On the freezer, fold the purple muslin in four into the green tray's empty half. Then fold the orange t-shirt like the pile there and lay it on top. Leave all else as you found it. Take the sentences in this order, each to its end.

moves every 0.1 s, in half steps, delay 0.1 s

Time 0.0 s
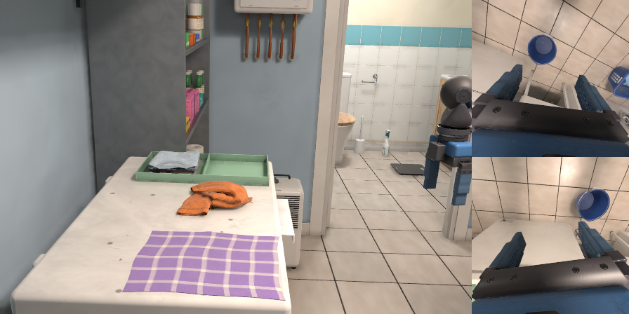C517 R620598504500600500522500402094e695560488 L634590399500600500522500402094e709555384

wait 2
B502498499
B505496499
B508494498
B509492497
B511490497
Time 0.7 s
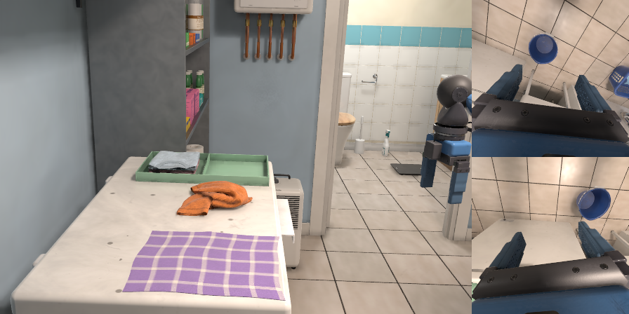C517 R617598506500600500521500402094e692560490 L630590401500600500521500402094e705555386

L499500502 B514489496
B516487495
B517485495
B519484495
B522482494
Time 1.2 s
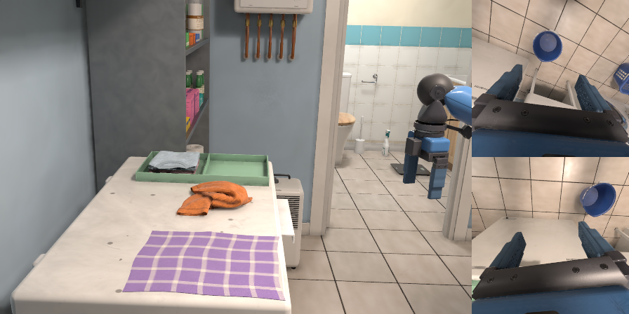C517 R609598513500600500520500402094e685560495 L621590408500600500520500402094e697555391

B524480493
B525479493
B526478492
B528476492
B530475492
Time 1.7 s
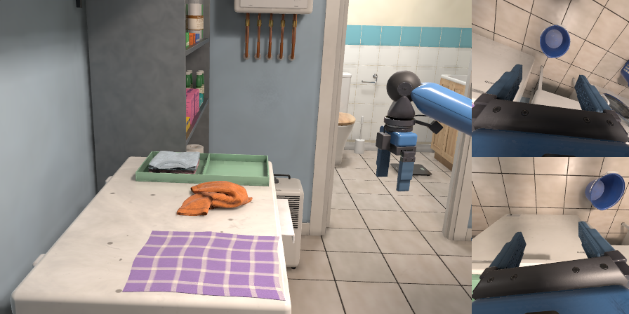C517 R594598527500600500517500401094e668560508 L602590422500600500517500401094e677555403

B531474491
B532473490
B533472491
B534471491
B535471490
